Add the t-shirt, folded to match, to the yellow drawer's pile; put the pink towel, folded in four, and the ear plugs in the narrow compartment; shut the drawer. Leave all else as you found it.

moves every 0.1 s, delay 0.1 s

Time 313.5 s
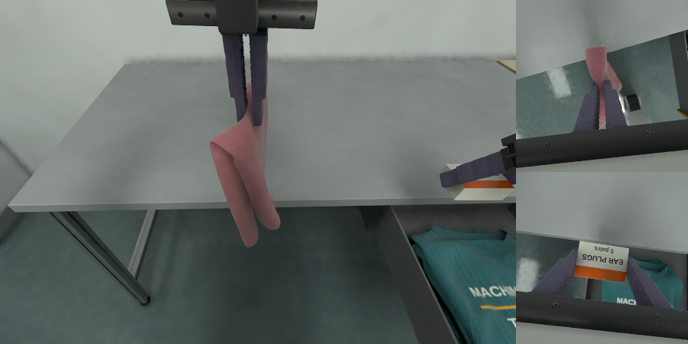C546 R592582318500587550600500501078e640538229 L500553318502599514600500490009e427507286 E500546

L500499500 B467498562
R500500500 B465498565
B462498569
B460497573
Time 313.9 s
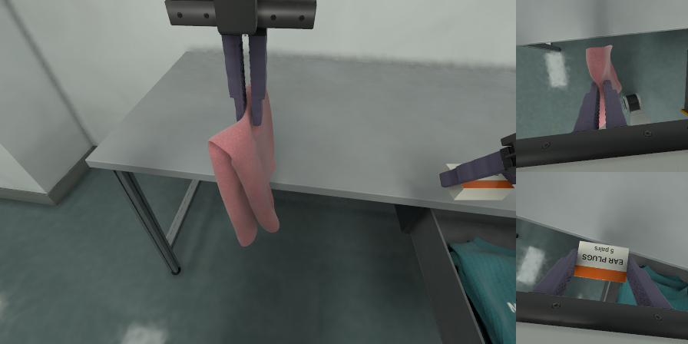C546 R592582318500587550600500501078e640538230 L500553318502599514599500490009e427507285 E500546

R500499500 B459497576
B458497578
B457497580
B456497582
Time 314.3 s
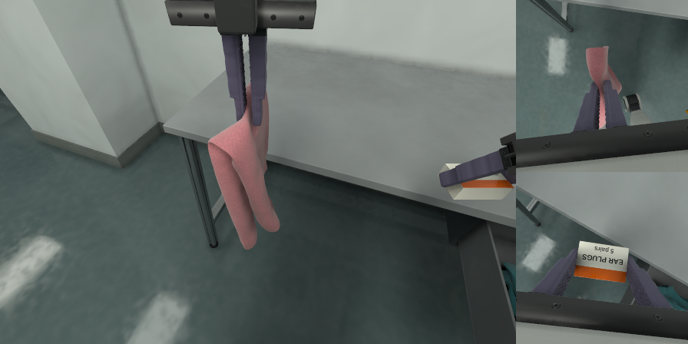C546 R592582318500587550600500501078e640538230 L500553318502599514599500490009e427507285 E500546

L500499499500499501500 B455496583
R500500500 B454496583
B454497584
L500500500500499500500 B455497584
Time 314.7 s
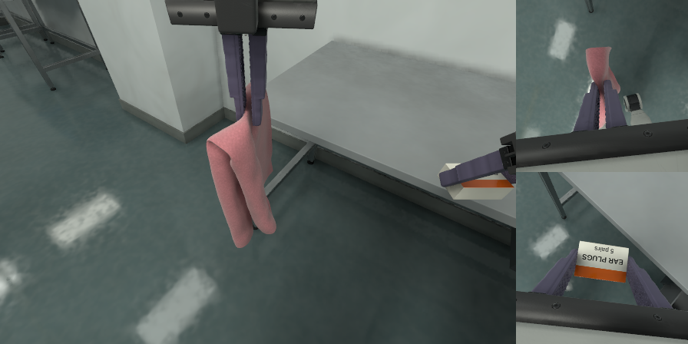C546 R592582318500587550600500501078e639538231 L500553318501599514600500490009e427507284 E500546

B455496584
B455496582
B456497581
B457497579
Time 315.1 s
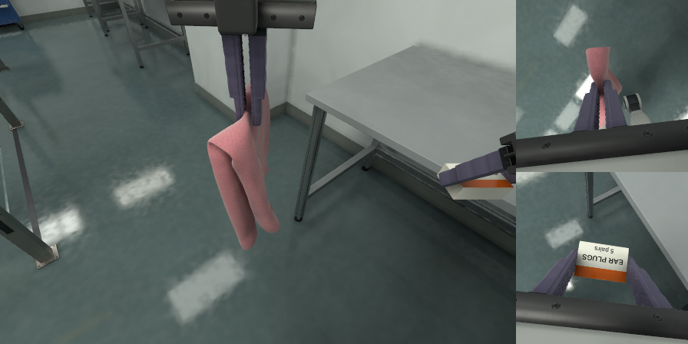C546 R592582318500587550600500501078e639538231 L500553318501599514600500491009e427507285 E500546

B459497577
B460497574
B462498570
B464498566
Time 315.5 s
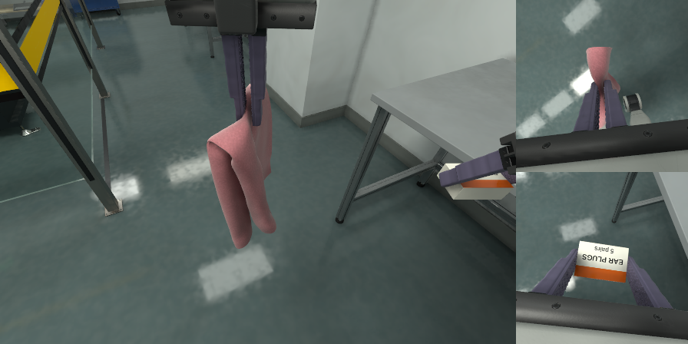C546 R592582318500587550600500501078e640538230 L500553318501599514600500491009e427507285 E500546

B466498563
B468498559
R501500499 L501500500 B471499554
B473499549
